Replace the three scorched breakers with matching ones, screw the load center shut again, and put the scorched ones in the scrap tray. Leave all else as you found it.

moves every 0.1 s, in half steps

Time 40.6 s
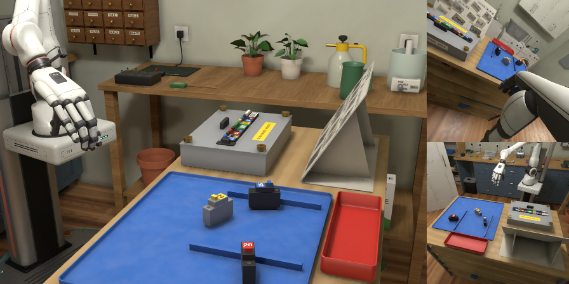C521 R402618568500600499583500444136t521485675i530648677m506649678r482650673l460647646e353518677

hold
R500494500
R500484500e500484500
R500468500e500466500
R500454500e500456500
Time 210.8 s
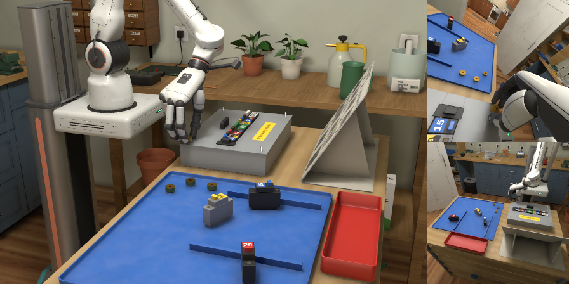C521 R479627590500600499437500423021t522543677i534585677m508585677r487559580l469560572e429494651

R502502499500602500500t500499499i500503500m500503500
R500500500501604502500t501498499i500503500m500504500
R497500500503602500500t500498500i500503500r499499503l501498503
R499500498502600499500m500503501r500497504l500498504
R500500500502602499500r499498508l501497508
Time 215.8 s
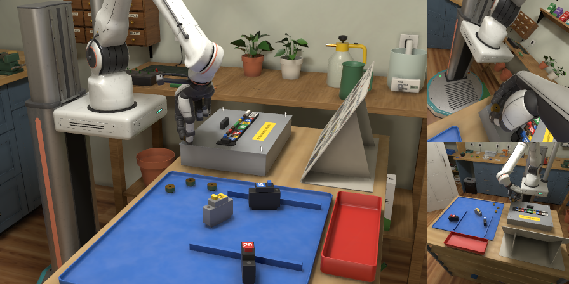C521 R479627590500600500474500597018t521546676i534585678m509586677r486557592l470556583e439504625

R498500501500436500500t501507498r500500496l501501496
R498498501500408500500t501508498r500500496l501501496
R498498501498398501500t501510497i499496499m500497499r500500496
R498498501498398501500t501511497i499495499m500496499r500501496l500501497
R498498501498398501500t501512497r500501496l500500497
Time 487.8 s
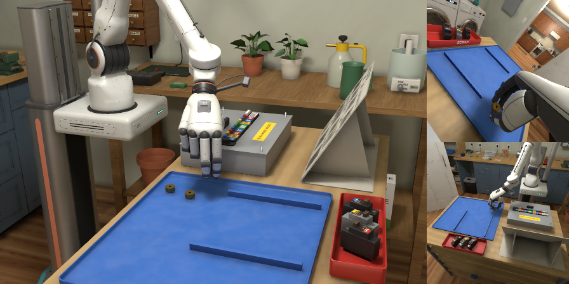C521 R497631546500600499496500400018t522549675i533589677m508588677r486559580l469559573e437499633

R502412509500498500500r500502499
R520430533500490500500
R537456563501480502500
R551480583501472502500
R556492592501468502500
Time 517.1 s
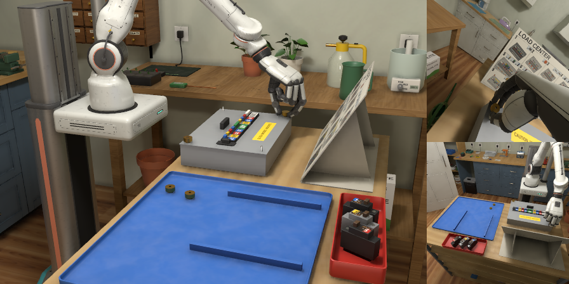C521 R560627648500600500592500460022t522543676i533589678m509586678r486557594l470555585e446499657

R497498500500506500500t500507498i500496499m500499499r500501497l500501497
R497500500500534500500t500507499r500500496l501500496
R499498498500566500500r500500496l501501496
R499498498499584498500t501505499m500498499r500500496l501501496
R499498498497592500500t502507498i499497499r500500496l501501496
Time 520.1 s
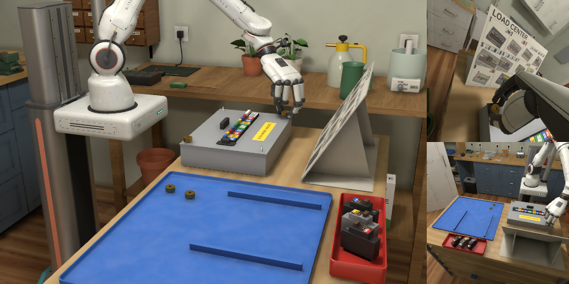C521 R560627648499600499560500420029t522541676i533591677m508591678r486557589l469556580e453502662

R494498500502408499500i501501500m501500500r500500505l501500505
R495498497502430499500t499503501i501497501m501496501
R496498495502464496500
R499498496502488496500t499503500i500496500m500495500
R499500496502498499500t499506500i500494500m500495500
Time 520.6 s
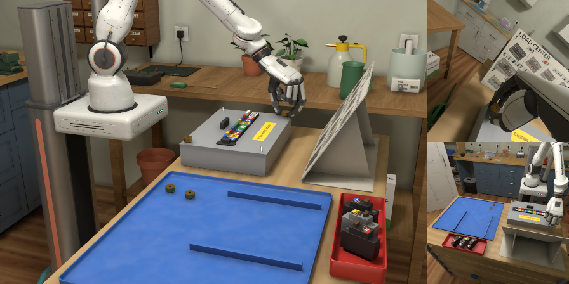C521 R559627648500600499592499461022t522544677i534587678m509587678r486557594l470556585e446499657

Rt499502499i500498499m500498499
Rt500505498i499497499m500497498r500500499l500500499
Rt501510497i499497498m499496497r500500496l500500496
R497500497500524500500t501513497i499495499m499494498l501500496
R497498497500558500500r500500496l501501496
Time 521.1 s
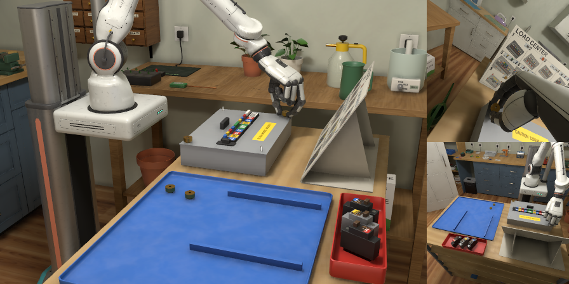C521 R559627648500600500586500449017t522547676i534586678m509584677r486557590l470556581e446499658

R499498498499582498500m500496499r500500496l501501496
R500498497499592498500i499494498r500500496
R500498497497596500500r500501496l501501497
R500498497498598501500r499501496l500501497
R500498497498602501500
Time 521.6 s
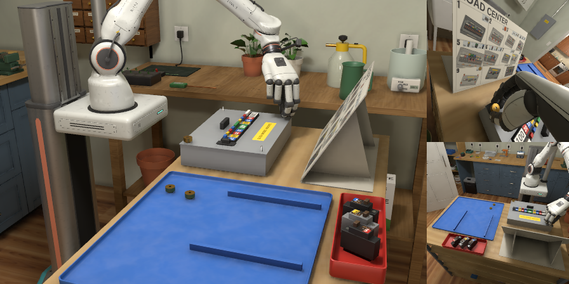C521 R559627648502600500516500401016t521546677i534584678m509584677r486558584l470558576e459506665

R499496496498602501500i499496499r499501496l500501497
R499498496500602503500
R499498496500600503500t502513496l500501497
R499496496501600502500r500502498
R497498497500602500500
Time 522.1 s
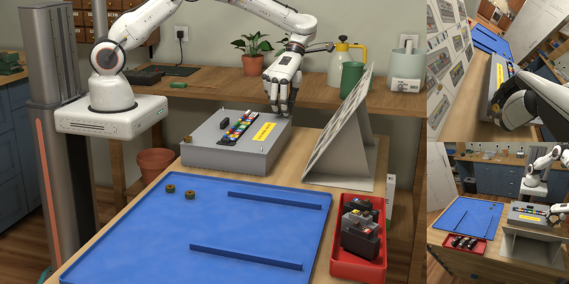C521 R560627648501600499429500430016t520546676i534584678m509584677r486559580l469559572e480526666

R497498497500602500500
R497496497503600500500t504513497r500502499
R497496497503582500500t502507498i499498499m500498499r500501500
R497498497503544500500t500501500i500499500m500499500r500499500
R497498497502494499500t500499500i500501500m500501500
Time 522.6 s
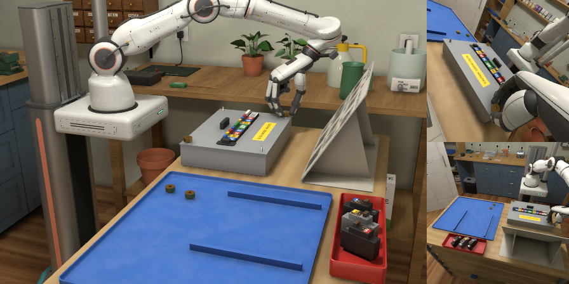C521 R560628648500600499401500487018t520545677i534585678m509584678r486560580l469559572e491542657

R497496497502444499500t500498500i500502500m500502500r500499500
R497496497502412499500t500498500i500503500m500503500
R496496498500402500500t500498500i500503500m500503500
R496496498498402501500t500496500i500505500m500506500r500499503l500499502
R497498500498404501500t500496500m500505500r500498508l501497508
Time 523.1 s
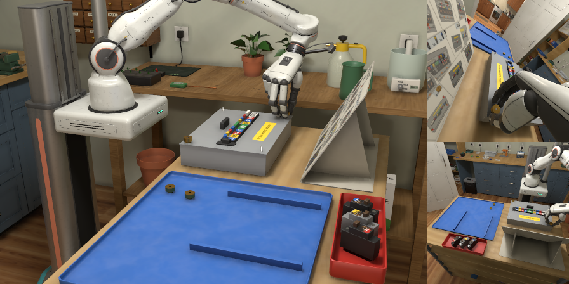C521 R560628648500600500442500418028t520541677i534589678m509590678r486559581l469558573e481526665

R497496500500404500500l500499506
R496496501499404498500t501500500i500502500l501499503
R497496500499404498500t501502500r500500503l501498504
R497496500499402498500r500500503l501498504
R497498500500404497500l501498504
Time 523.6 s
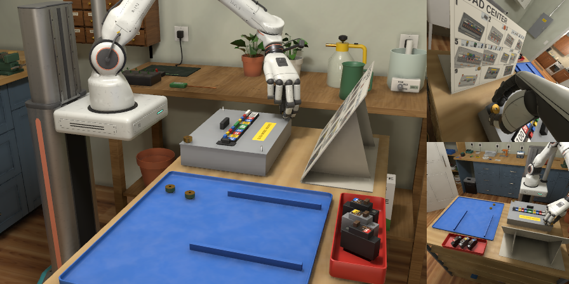C521 R560627648499600500531500405030t522541677i534592678m509592678r486557590l470555582e461508665

R496498501502404499500r500500503l500500503
R494498500502406499500r500500503
R493500498502408499500
R495500497500424497500t499504500i500496500m500496500r499500502
R496498495502456496500i500491500
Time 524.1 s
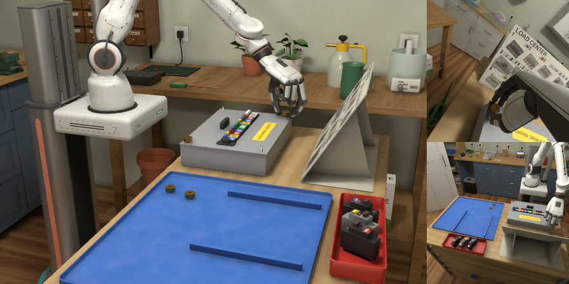C521 R559627648499600499590500456025t523544677i534590678m509590678r486557593l469555584e447499658

R497498497503482497500t499504500i500496500m500496500r500500501
R499498496502494499500t499504500i500496500m500496500
Rt499499500i500501500m500496500
Rt499500500m501500500
Rt500505498i499498499m500500499r500500499l501500499
R499500498500516500500t500510497i499496499m500498498r500500496l501501496
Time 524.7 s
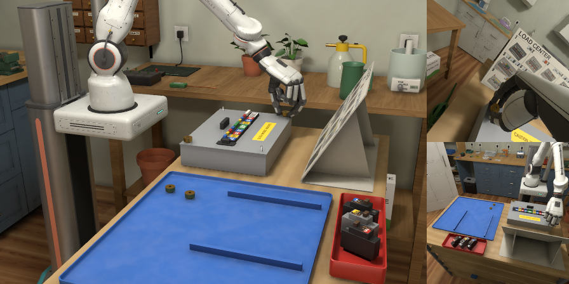C521 R559627648500600500592500461020t522545677i534587678m509587678r486557594l470555584e446499657

R499500498500548500500t500507498i499497499m500498499
R499498498499574498500r500500496l501501496
R500498497499588498500t501507499i499497499r500500496l501501496
R500498497497596500500t501508498i499496499m500498499r500500496
R500498497498598501500t502510497r500501496l500501497
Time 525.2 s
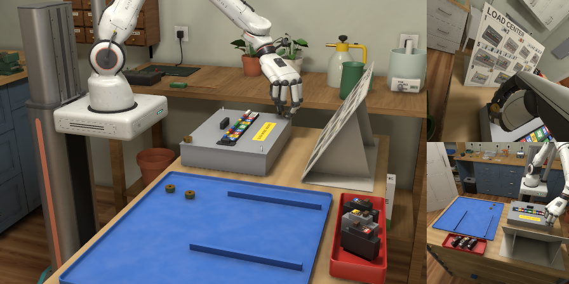C521 R559627648501600501548500412018t521546677i533585677m509585677r486557587l470557578e455503663

R500498497498600501500t502512497m499497499r499501496l500501497
R500498497498602501500t503513496i499496499r499501496l500501497
R499498498498602501500r499501496l500501497
R499498496500600503500r500501497
R499498496501600502500r500502498l500501498
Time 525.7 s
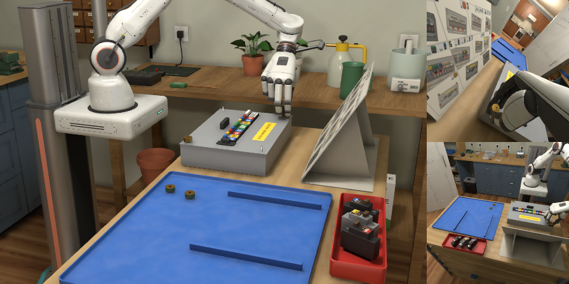C521 R560627648501600499457500410017t521546676i533585678m508584676r486559581l469558573e475520667

R499498496501600502500t503513497r500502498
R497496497501602502500
R497498497503602500500r499502499
R497498497502592499500t502509498i500497499m500499500r500501499
R497498497503554500500t501502500i500499500r500499500
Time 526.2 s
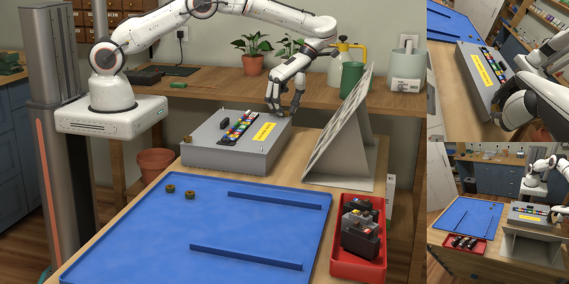C521 R560627648500600498402500480017t520546676i533585678m508584677r486561580l469559572e490540659

R497498497503510500500t500499500i500501500m500501500r500499500
R497498497502458499500t501498500i500502500m500501500
R497498497502420499500t501498500i500502500m500502500
R496496498500404500500t500498500i500503500m500503500
R496496498498402501500t499497500i500503500m500503500
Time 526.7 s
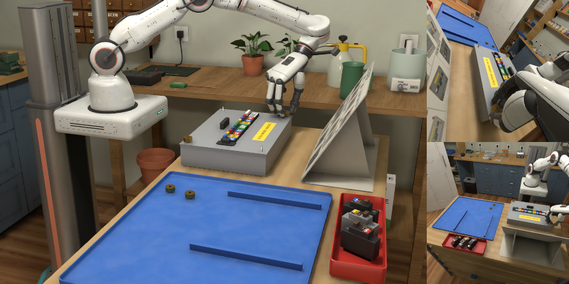C521 R560627648501600500419501442023t522543677i533588678m508586677r486560580l469559572e485532663

R496498501498402501500t498497499
R496498501500402500500
R497496500500402500500t500500499
R497496500499404498500t500501500
R498498501499404498500r501500500l499500500
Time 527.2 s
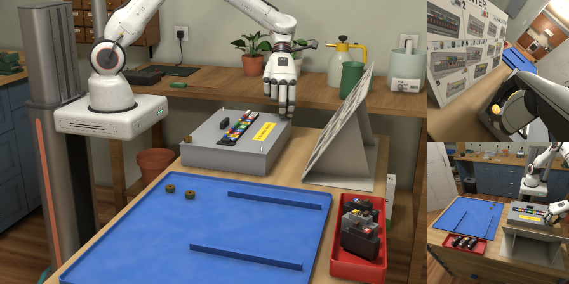C521 R560628648499600500488500401028t520540676i533590678m508589677r486560580l469559572e467512666

R496498501500402497500
R496498501500402497500
R496498501502404499500i500501500
R496498498502406499500r499500500l501500500
R495498497502414499500t500501501i500498501m501499501r499497514l502496513
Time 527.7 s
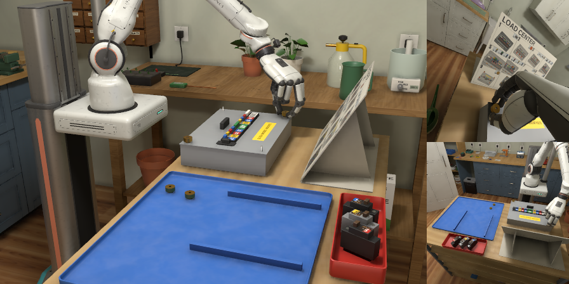C521 R560627648499600499578500437026t521542676i533590678m508589677r487560580l468559572e449500660

R495498497502444496500t500503501i500497501m501497501
R497498497502476496500t500503501i500496500
Rt499505500i500494499m500495500
R499500496502498499500t499506500i500498500m500500499
Rt500505498i500497499m500498498r500500499l501501499
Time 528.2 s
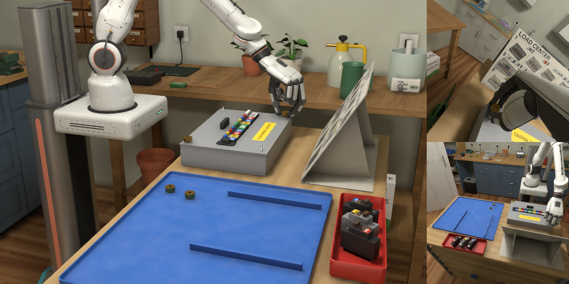C521 R559627648500600499592500461020t522545677i534586678m509586678r486557594l469555585e446499657

Rt500509497i499496499m500496498r500500496l501501496
R499502498500510500500t501512496i499494498m500493498
R499500498500540500500t500510497i499495498m500495498r500500496l501501496
R497500497500568500500t501511497i499494498r500500496l501501496
R499498496497586500500r500500496
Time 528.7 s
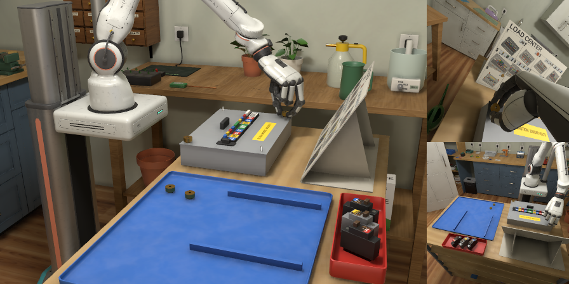C521 R559627648500600501578500438017t521547676i534585678m509585677r486557588l470557580e448500659

R500498497497594500500r500501496l500501497
R500498497497598500500m499496499r500501496l500501497
R499498496498600501500
R499498496498602501500t502512497i499496499r500501496l500501497
R499498496498602501500
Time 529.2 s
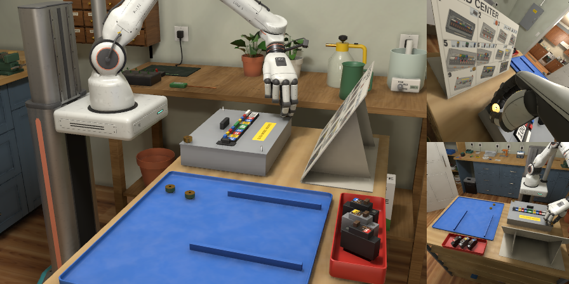C521 R560627648501600500499500400017t521546677i533584677m508583677r486558583l470558575e465511666

R497498497500602503500m500498500r499501497l500501497
R497498497501600502500m500498499r499502498
R497498497501600502500
R497498497501602502500
R497498497500602500500
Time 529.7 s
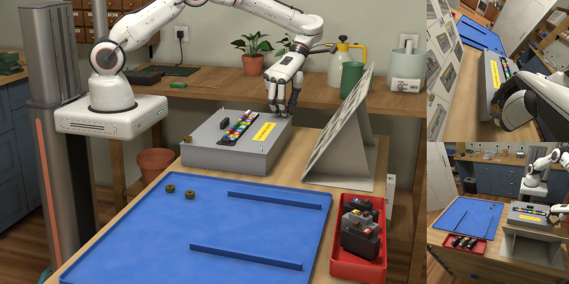C521 R560627648501600499418500443017t520546676i533584678m508584677r486560580l469559572e485532663

R497498497502598499500t503511497m500498499r500501499
R497498497503568500500t502504499i500499500m500499500r500501500
Rt500499500i500501500m500499500r500499500
R496498498503472500500t501498500m500501500r500499500
R496498498502428499500t501498500i500502500m500502500
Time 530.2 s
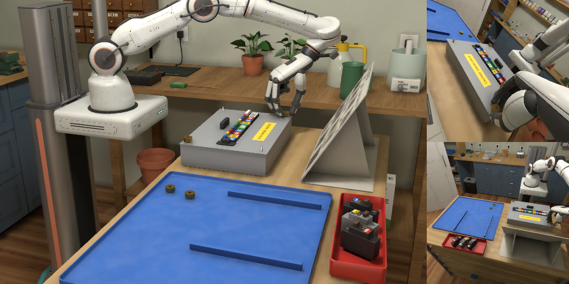C521 R559628648500600500402500478019t520544677i534585678m508585677r486559580l469559572e490540659

R497498500500408500500t500498500i500503500m500503500
R497498500500402500500t499496500i500505500m500505500r500500501l500500501
R497498500498402501500i500505500r500499506l500499502
R496496501497404500500t499497500m500504500r500499505l501497508
R497496500499404498500t501500500i500503500r500498510l501498505
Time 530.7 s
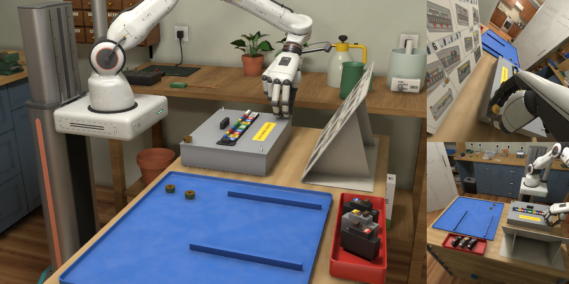C521 R560628648500600500449500414029t521540677i533590678m508590677r486558583l469559574e476521666

R497498500500404500500i500502500m501501500r500499507l501498508
R497498500500404500500t501501500i500502500r500499506l501499506
R497498500499404498500t500501500r500500503l501498504
R496498501500404497500i501501501r500500503l500500502
R496498501502404499500l500500501
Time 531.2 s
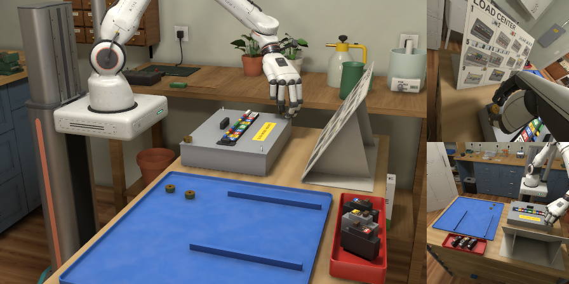C521 R560627648499600499546500411030t522541677i534593678m509592677r486557593l470555584e456504664

R494500500502406499500i500499500
R495500497503410497500t499501500i500497500m500499501
R495500497502436496500t499504500i500494499m500496500
R496498495502466496500m500495500
Rt498503500i500494500m500495500
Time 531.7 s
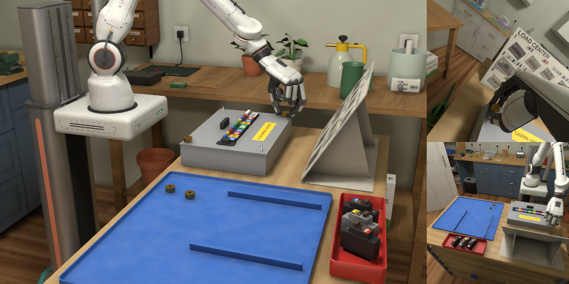C521 R559627649500600499591500458024t523544676i534589678m509589678r486557594l470555585e446499657

Rt499503500m499500500
Rt499499500i499496500m500501500
R499500496500500500500t500503499i499500499m500498499r500500499l501500499
Rt500508497i499498498m500495498r500500496l501501497
Rt500513496i499496498m500493497l501501496
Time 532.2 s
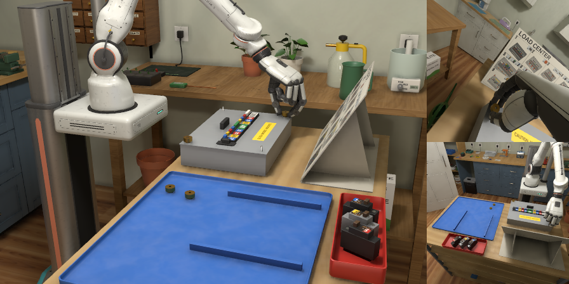C521 R559627648500600500592500461019t522546676i534586678m509587677r486557593l470556584e446499657

R499500498500504500500t500512497m500495498r500500496l501501496
R499500498500528500500r500500496l501501496
R499498498499560498500r500500496
R499498496499582498500r500501496l500501497
R499498496497592500500r500501496l500500497
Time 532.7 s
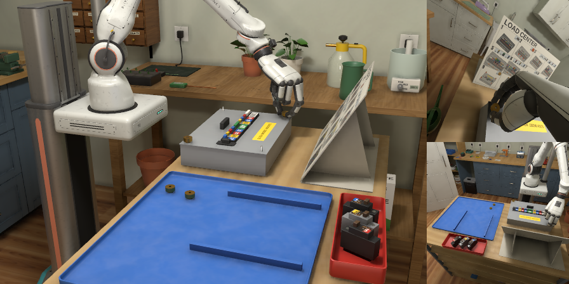C521 R559627648501600501571500429017t521547676i534585677m509586677r486557586l470557578e450500660

R499498496498596501500
R500498497498600501500t502510497r499501496l500501497
R499498496498600501500
R499498496498602501500
R499498496498602501500t502512497i499497499r500502498l500501498
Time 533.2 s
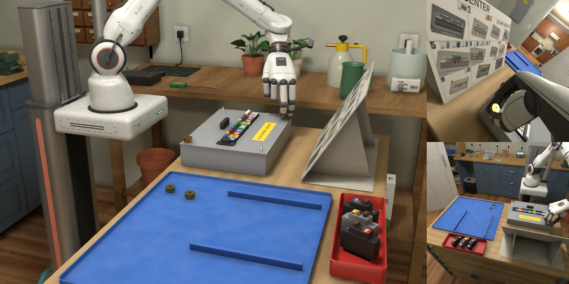C521 R559627648501600500486500401017t521546676i534584677m509584677r486558581l469558574e468513667

R499498496500600503500
R499498496501602502500
R499498496501602502500m499498499r499502499
R497498497500600500500
R497498497502600499500
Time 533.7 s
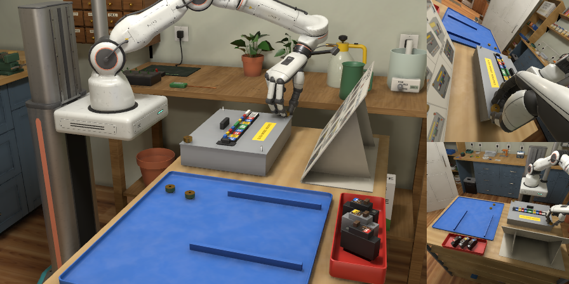C521 R560628648501600498411500454017t519546676i533584677m508585677r486561579l469559572e487535662

R497498497503580500500t503506499i500499500m500499500r500500499
R497498497503540500500t501499500i500499500m501500500r500499500
R496500498503490500500t501498500i500501500m501501500
R496500498503444500500t501498500i500502500m500502500
R497498500500418500500t501498500i500503500m500503500
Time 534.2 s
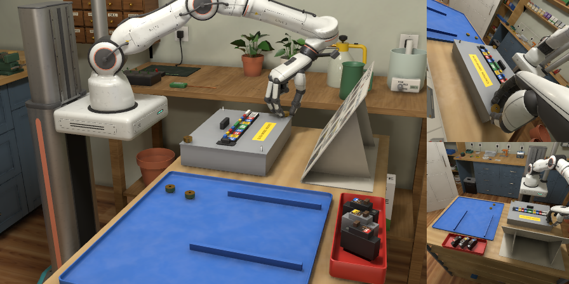C521 R560628648500600500405500469021t521544676i533585677m509587677r486560580l469559572e489538660

R497498500500410500500t499497500i500503500m500502500
R496500501500428500500t500500501i500497501m500501501r500497514l501496513
R496500501498460501500t499500501i500497501m500501501
R498498501497482500500t501501500
Rt501504499i500500499m500499500l501500502
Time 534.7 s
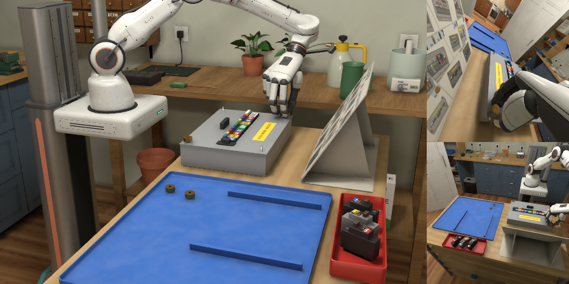C521 R559628648500600500434500425023t521542677i533585678m509589678r486557593l469555584e481527665

Rt501509498i500498499m500497499r500501498l501501498
Rt501514497i499495498m500493498r500500496l501501496
Rt501514497r500500496
R496498498502502499500t502519494i499491497m500493497r500500496l501501496
R496498498502506499500t502524492i498489496m499491496r500500496l501501496
